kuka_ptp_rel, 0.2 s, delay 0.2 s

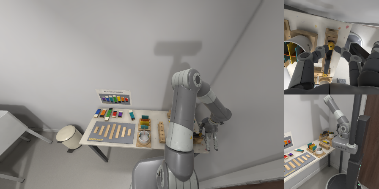R joints 12 47 -55 117 40 55 68, 321 -400 151, 0 0 -100, -100 6 0, 16, tips 0 -21 176, 30 125 157, 0 18 178, -30 125 157. Torso joints 867. Base. Camera 23 146 923, 73 -10 -67, -13 -99 0

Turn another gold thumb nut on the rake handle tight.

PTP_REL {A1 -3.07, A2 3.37, A3 -4.21, A4 -0.22, A5 3.97, A6 3.38, A7 14.40}
GRIP(16.3)
